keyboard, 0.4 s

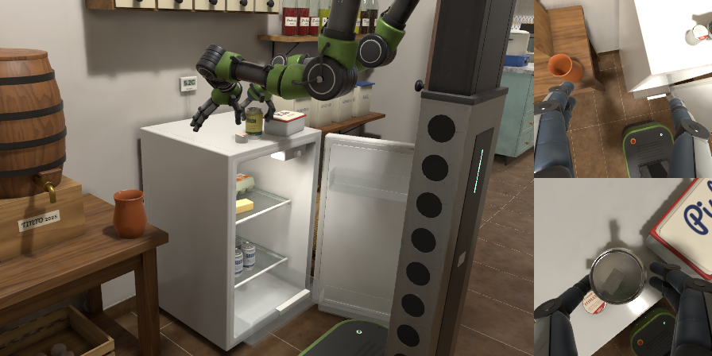R -28 390 1791, -11 90 43, 97 0 25, 73, tips 0 -46 145, 12 44 146, -12 44 146. L -139 336 1441, -27 87 42, 84 0 54, 126, tips 0 75 145, 12 -74 147, -12 -74 147. Camera 1325, 1 33 94, 100 -4 0

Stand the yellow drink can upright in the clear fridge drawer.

R> f5 w1 x11 thumb 0 0 1 index 0 -6 0 middle 0 -6 0
